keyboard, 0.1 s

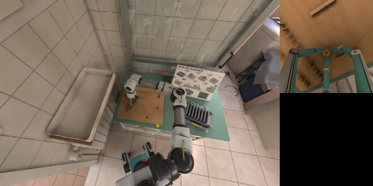R -75 957 454, 0 100 0, -93 0 -36, 19, tips 0 -16 198, 13 8 199, -14 8 199. Base. Camera 991, 0 86 50, 100 0 0

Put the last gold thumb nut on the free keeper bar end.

> d3 r19 x15
